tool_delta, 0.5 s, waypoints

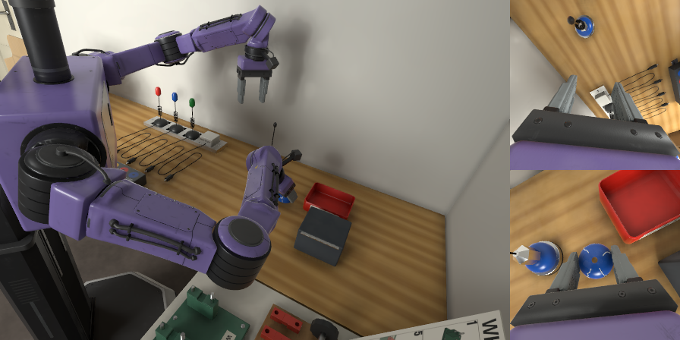R 160 586 724, 44 79 42, 69 0 -72, 53. L 25 344 877, 0 100 0, -94 0 -34, 60. Base. Camera 627, 6 57 82, 99 -11 0

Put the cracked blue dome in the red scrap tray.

R601587514474500533490 L500500500500500500500 B500500500
